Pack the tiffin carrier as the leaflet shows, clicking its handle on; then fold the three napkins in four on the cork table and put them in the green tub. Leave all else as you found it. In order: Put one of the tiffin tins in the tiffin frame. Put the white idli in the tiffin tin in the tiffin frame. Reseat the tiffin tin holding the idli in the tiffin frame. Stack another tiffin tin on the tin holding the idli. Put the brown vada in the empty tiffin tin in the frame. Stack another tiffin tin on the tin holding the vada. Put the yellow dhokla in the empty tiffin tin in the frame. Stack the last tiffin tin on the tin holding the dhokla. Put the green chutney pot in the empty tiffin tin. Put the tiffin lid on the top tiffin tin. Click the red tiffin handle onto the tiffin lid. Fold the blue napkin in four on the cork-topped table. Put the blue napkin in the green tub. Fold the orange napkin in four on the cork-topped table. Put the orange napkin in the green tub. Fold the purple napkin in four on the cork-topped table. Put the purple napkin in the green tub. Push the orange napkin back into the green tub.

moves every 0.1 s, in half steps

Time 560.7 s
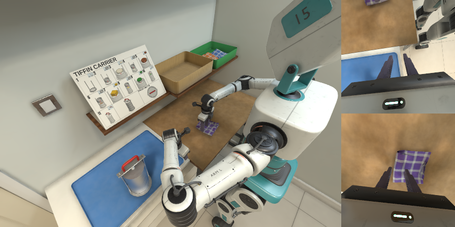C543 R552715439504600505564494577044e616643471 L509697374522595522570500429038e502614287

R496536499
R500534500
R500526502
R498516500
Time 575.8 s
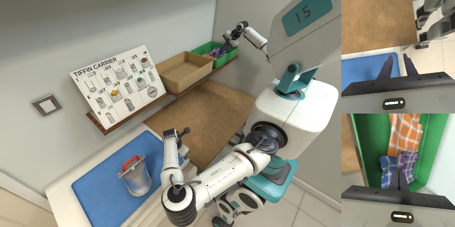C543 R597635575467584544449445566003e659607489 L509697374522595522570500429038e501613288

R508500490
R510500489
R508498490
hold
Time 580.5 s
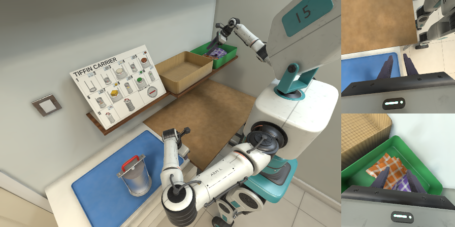C543 R569628567448580530519477595063e641602487 L509697374522595522570500429038e501613288

R457518500484520516503
R457518502485520516500
R459518502485520516503
R461516501485518516500
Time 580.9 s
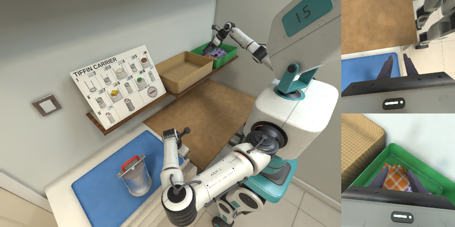C543 R559632567442577528535492593069e635603486 L509697374522595522570500429038e501613288

R466512502489516513500
R475508500492512510500
R485506500496508507500
R494504501
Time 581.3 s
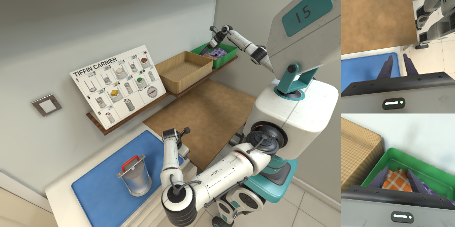C543 R555634567439574529543500590069e633605485 L509697374522595522570500429038e501613288

R498500500498500500500
hold
hold
R497512503
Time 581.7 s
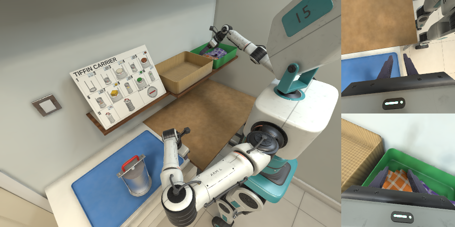C543 R554634567439574528543500590069e631604485 L509697374522595522570500429038e501613288

R495522503
R494522500
R498518500
R500516502
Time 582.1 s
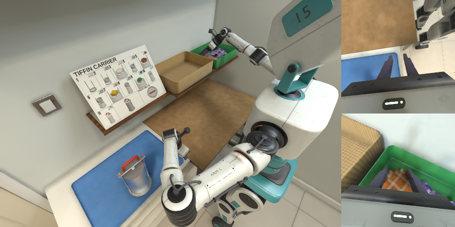C543 R553638567439574529543500590069e631606485 L509697374522595522570500429038e501613288

R500514500
R500508500
R500506500500500500496
R499504496
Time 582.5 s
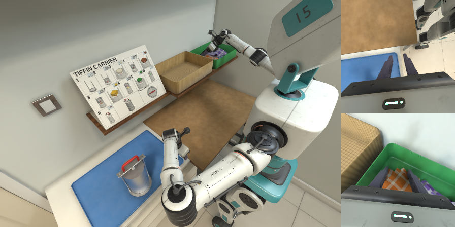C543 R553640567439574529543500590069e632608485 L509697374522595522570500429038e501613288

R499502494500500500494
R499502494
R499502496500500500494
R497502497
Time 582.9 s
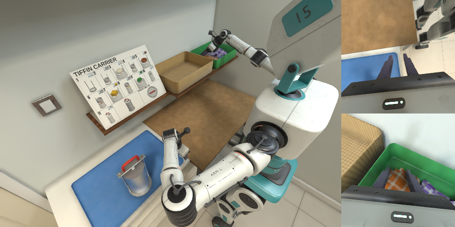C543 R553640566439574529543500590057e634609486 L509697374522595522570500429038e501613288

R497502495500500500494
R497502495
R497502495500500500494
R497502495
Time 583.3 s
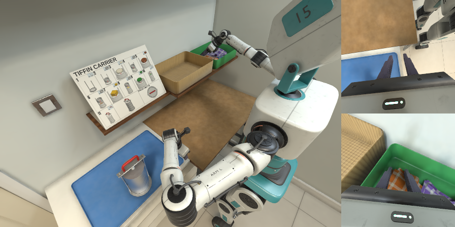C543 R552640565439574529543500590045e635610486 L509697374522595522570500429038e501613288

R499502496
R500502498
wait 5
R500502498500500498494
R497502497
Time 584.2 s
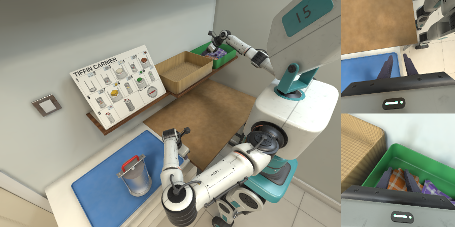C543 R552640564439574529543500590045e636611486 L509697374522595522570500429038e501613288

R497502495
R497502495
R500502498500500500495
R500500498
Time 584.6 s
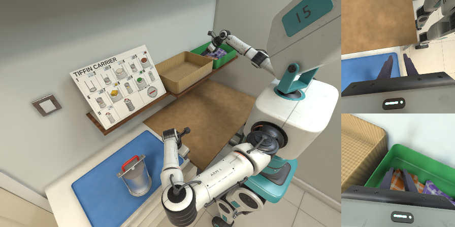C543 R552640563440574529543500590034e636611487 L509697374522595522570500429038e501613288

R500494500
R498488500
R498478500
R500472500500500500503
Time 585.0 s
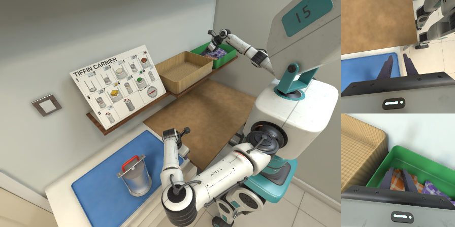C543 R552638563440574529543500590034e635610486 L509697374522595522570500429038e501613288

R500470502
R500472502
R500482500
hold
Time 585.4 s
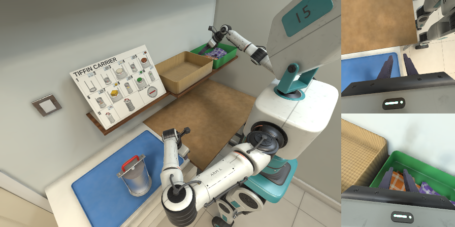C543 R552632563440574529543500590037e633605486 L509697374522595522570500429038e501613288

R500500500
hold
hold
hold
R509490496500500500503
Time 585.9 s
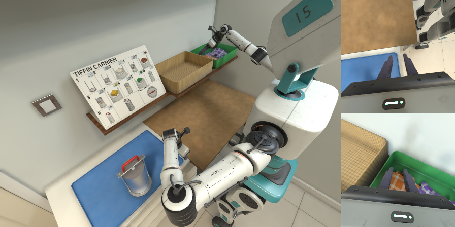C543 R552632563440574529543500590037e633606486 L509697374522595522570500429038e501613288

R520478491500500500509
R535466485
R544454479500500500515
R549448475
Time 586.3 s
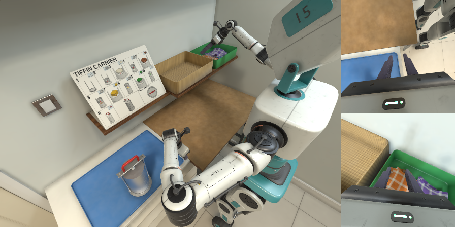C543 R560623559440574529543500590052e642606488 L509697375522595522570500429038e501613288

R552448470500500500513
R553454464
R553464456498500500515
R553474448498502499500
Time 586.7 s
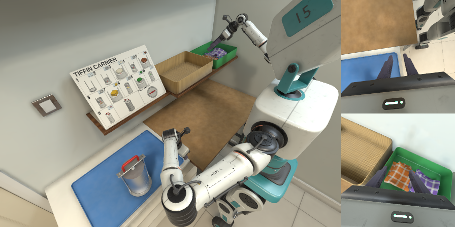C543 R572614551440574530544500590080e656606489 L509697374522595522570500429038e501613288

R551482442497504497516
R550484438498504499500
R550484438498504499515
R550486438498504499500
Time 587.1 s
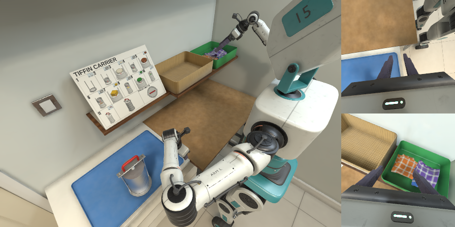C543 R583610537442575532548499588111e670608487 L509697374522595522570500429038e501613288

R550484438498504499512
R548486443497504497500
R541486451498502499505
R528490464498502499500
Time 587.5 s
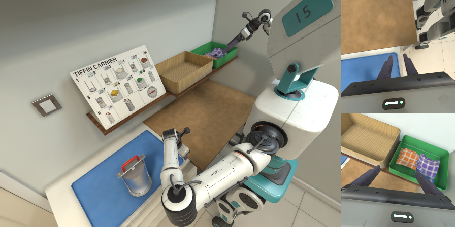C543 R593607525444576533550499586128e680608484 L509697374522595522570500429038e501613288

R517496477
R508498490
hold
hold
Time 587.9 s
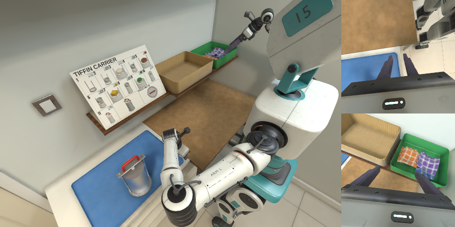C543 R595606523445577533551500586128e682608484 L509697374522595522570500429038e501613288

hold
L508492500500500500515
L517482502500500500540
L528470505500500500540
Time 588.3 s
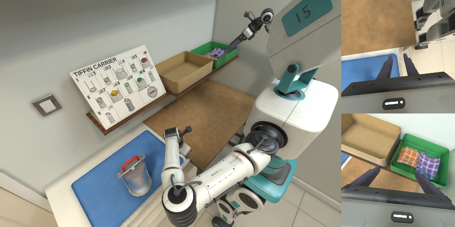C543 R595606523445577533551500586128e682608484 L512695375522595522570500429051e502613287

L536462505500500500540
L538462505500500500540
L536464505500500500540
L528474503500500500528
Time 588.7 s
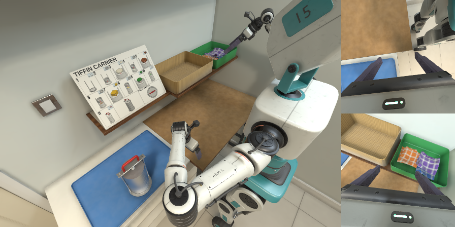C543 R595606523445577533551500586128e682608484 L520686376521595522570501429128e502612287

L517484502
L509492502
hold
hold
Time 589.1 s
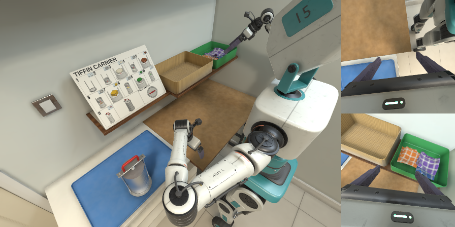C543 R595606523445577533551500586128e682608484 L522685376522595522570500429128e502612287

hold
hold
hold
hold
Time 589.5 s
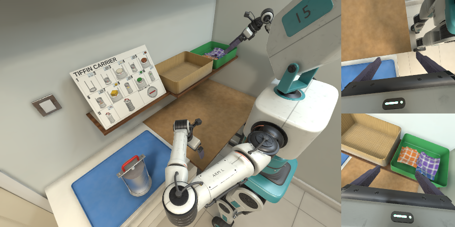C543 R595606523445577533551500586128e682608484 L522685376522595522570500429128e502612287

hold
hold
hold
hold
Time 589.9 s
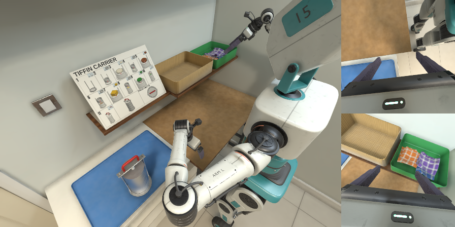C543 R595606523445577533551500586128e682608484 L522685376522595522570500429128e502612287

done
